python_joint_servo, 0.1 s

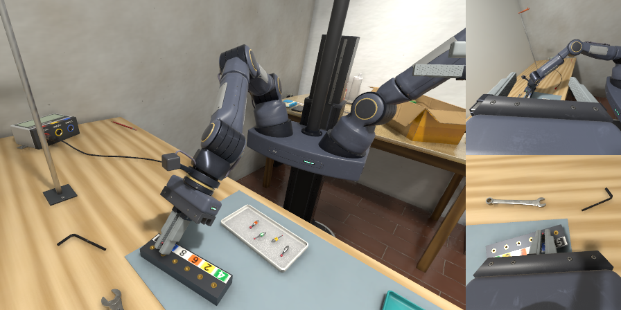R joints -15 74 5 45 118 -41 59, 776 -40 45, 64 -11 -76, -16 -99 1, 6. L joints 68 20 49 84 52 89 58, 457 280 388, 27 -96 -7, -92 -23 -32, 110. Torso joints 463. Camera 994 224 405, -77 -46 -45, -54 84 7
right.servo_j([-0.266, 1.296, 0.079, 0.785, 2.057, -0.715, 1.033])
right.gripper.move(0.006)
left.servo_j([1.193, 0.343, 0.854, 1.467, 0.905, 1.559, 1.014])
left.gripper.move(0.110)
torso.move(0.463)

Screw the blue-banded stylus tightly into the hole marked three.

right.servo_j([-0.337, 1.431, 0.037, 0.533, 2.095, -0.964, 1.208])
left.servo_j([1.193, 0.341, 0.854, 1.469, 0.906, 1.559, 1.013])
